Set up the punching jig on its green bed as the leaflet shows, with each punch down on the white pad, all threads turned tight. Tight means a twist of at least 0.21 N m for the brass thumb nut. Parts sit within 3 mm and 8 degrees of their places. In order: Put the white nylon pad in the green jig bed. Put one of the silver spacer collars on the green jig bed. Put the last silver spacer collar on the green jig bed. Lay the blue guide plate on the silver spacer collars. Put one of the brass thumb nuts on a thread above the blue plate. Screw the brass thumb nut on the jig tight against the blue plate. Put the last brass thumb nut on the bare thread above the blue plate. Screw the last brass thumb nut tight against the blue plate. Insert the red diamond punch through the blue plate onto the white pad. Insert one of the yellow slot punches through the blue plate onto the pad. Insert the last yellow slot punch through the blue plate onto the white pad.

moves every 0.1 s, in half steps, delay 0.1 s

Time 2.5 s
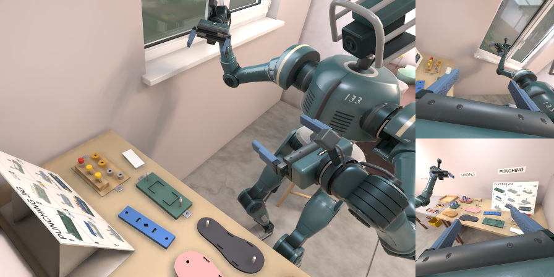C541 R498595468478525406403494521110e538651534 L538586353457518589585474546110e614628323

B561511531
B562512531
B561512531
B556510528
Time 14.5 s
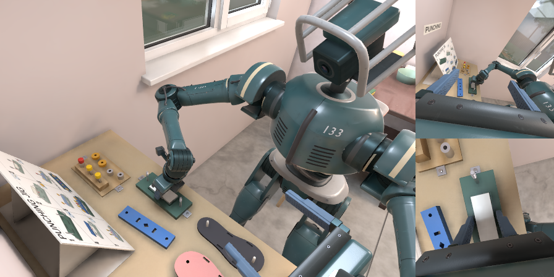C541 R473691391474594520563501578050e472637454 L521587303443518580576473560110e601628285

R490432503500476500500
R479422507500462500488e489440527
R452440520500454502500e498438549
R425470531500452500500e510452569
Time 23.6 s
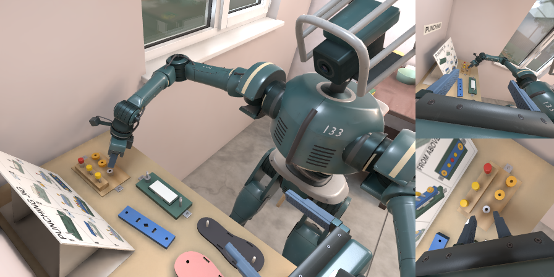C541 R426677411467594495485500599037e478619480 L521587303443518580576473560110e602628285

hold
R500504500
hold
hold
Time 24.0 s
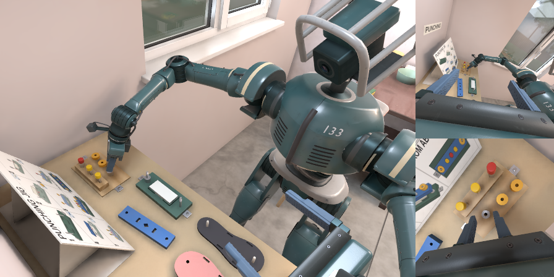C541 R423683411467594492476500597037e478620480 L521587303443518580576473560110e602628285

R498518498
R496534498e495504491
R498536498
R496528500
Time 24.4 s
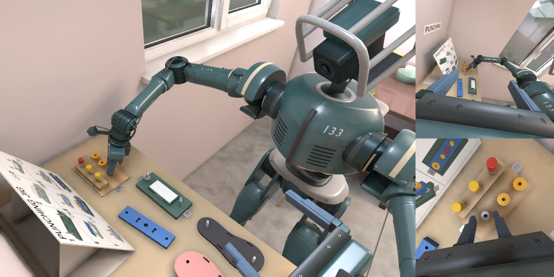C541 R422688411467594492477500597037e477621479 L521587303443518580576473560110e602628285

R498526500
R498524500
R498514500
hold
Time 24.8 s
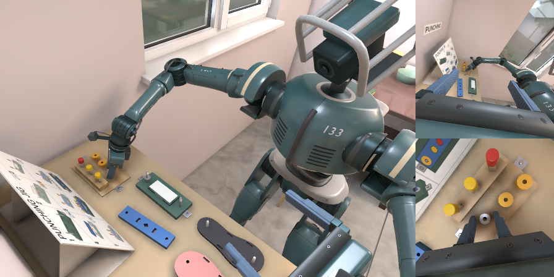C541 R422693411467594492477500597037e477622478 L521587303443518580576473560110e602628285

hold
hold
R500500500500500500462
hold
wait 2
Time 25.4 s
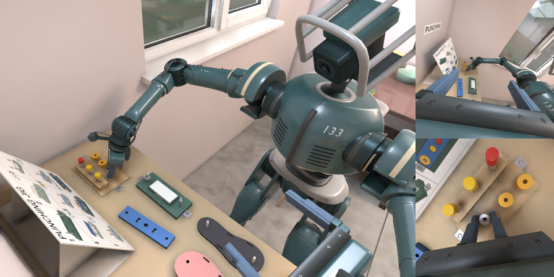C541 R422693411467594492477500597024e477623478 L521587303443518580576473560110e602628285

hold
hold
R500488500
R500468500500502500500
R502442498500508500500
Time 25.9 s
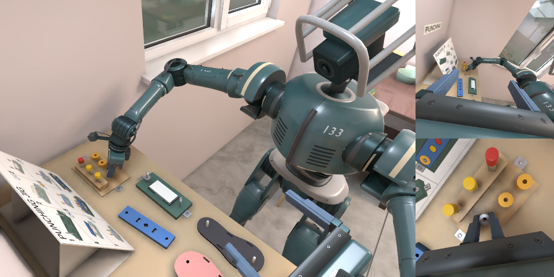C541 R422693411467594492477500597021e477622478 L521587303443518580576473560110e602628285

R506418497500514500500
R525418489500518500500
R552434476500522500500
R574460463502522500500
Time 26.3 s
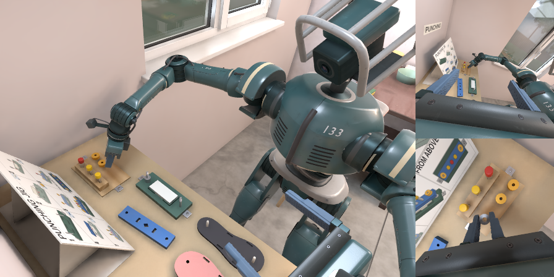C541 R424678410467594495486500599021e477619479 L521587303443518580576473560110e601628285

R588482458502520500500
R592498457500518500500
R591502455500518500500e484510466
R593502455500518500500e480510452
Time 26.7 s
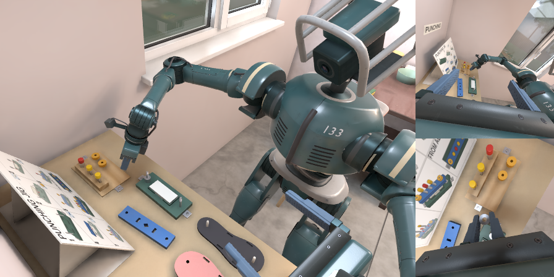C541 R442672401466594500501500600021e475620475 L521587303443518580576473560110e602628285

R593500455502520500500e477512444
R593500455500520500500e480520432
R593500455500518500500
R591502455500518498500
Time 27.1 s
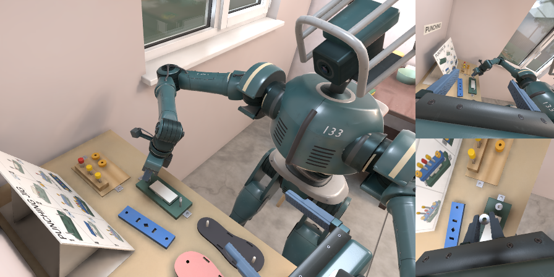C541 R462672392465594505515500599021e471623463 L521587303443518580576473560110e601628285

R591502455500518498500e486504411
R588508458500520500500e487484407
R574518465500520500500e492480416
R550522478500514500500e498488444
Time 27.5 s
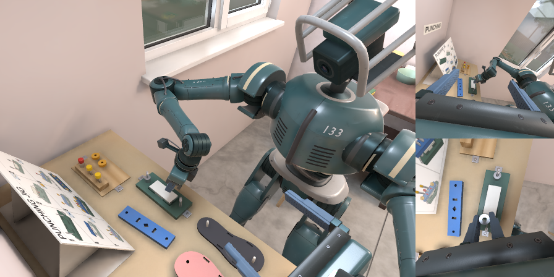C541 R479673383466594509526500597021e468625445 L521587303443518580576473560110e601628285

R521512490
R506502497
R500500500
hold
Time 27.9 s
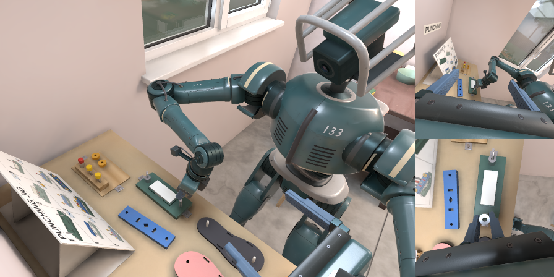C541 R489676379467594511534500594021e468623437 L521587304443518580576473560110e601628285

R498502500
R498506500500502500500
R500510500
R500512498
R500510500
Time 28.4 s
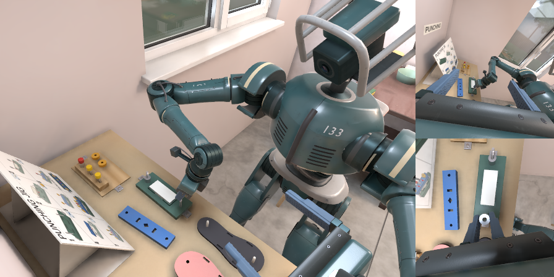C541 R488677379467594512535501594021e468624437 L521587303443518580576473560110e602628285

R500510500
R500512500
R500516500
R502518500
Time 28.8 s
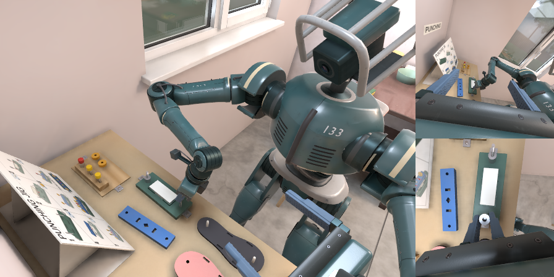C541 R488680379467594512535500594021e468625437 L521587303443518580576473560110e602628285

R502520500
R500516500
R500508500
R500502500
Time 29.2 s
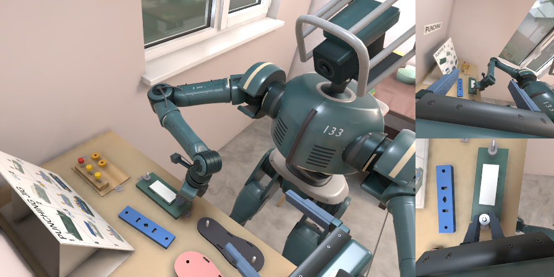C541 R488684379467594512535500594021e468627437 L521587303443518580576473560110e602628285

hold
hold
R500512500
R500524500
R500528500
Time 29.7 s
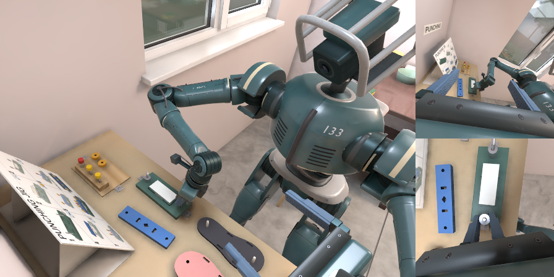C541 R488684379467594512535501594021e468627437 L521587303443518580576473560110e602628285

R500526500
R500520500
R500512500
hold
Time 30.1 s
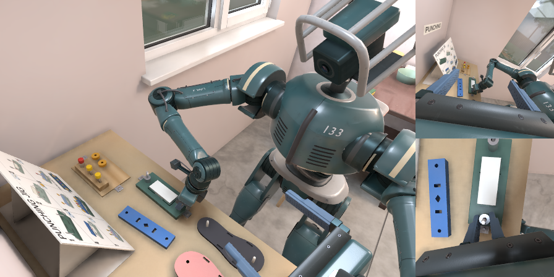C541 R488690379467594512534500594021e469630437 L521587303443518580576473560110e602628285

hold
R500500500
hold
R500500500500500500511
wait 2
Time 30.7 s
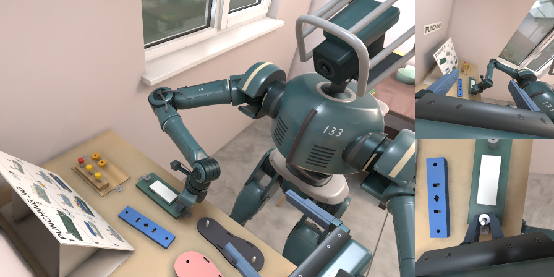C541 R488691379467594512534501594021e469630437 L521587303443518580576473560110e602628285

hold
R500496500
R498478500
R498454498500502500528
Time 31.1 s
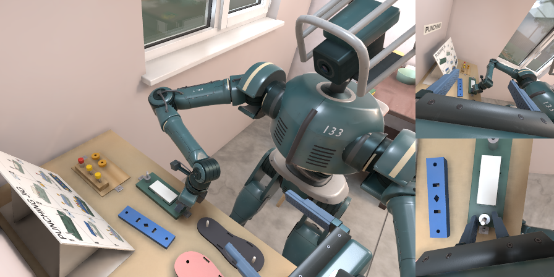C541 R488691379467594512534500594032e469630437 L521587303443518580576473560110e602628285

R493432493500506498500
R480420484500510498500e491444489
R455440463502512500500e491440477
R433470443500512500500e498466468
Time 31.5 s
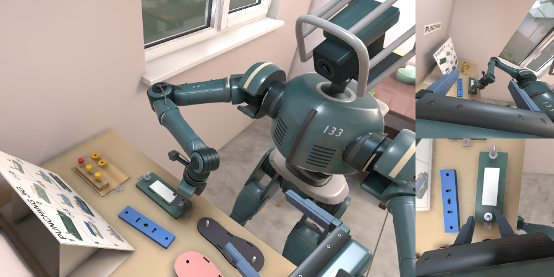C541 R487680378468594512537500593046e468623437 L521587303443518580576473560110e602628285

R422494435500512498500e504490461
R422508435500510498500e505498459
R434532449500510500500
R452554465500510500500
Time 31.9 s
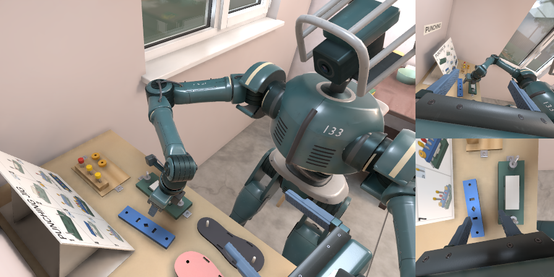C541 R471674365471594516546499589060e468618429 L521586304443518580576473560110e602628285

R472558485498508500500
R488548497
R496530502
R500512500500500500500
